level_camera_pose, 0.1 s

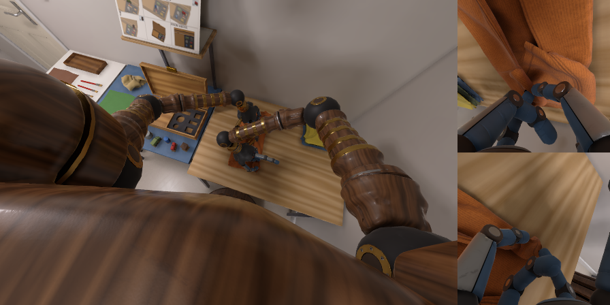R 170 878 270, 68 70 -22, -32 1 -95, 31, tips 0 -24 176, 140 0 161, 0 27 179, 26 0 113. L 170 877 562, 46 89 8, -87 47 -15, 0, tips 0 8 177, -26 0 114, 1 -12 179, -141 0 161. Base. Head 18 69. Camera 932, 0 93 36, 100 0 0
R543720317568570478468501405031t500500500i500500500m500500500r500500500 L543719390546589508413547485000t500500500i500500500m500500500r500500500 B500500500 E500500

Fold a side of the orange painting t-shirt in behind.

Rm500499500r500500501 L543719390546589508413546485013t500510502m499497500
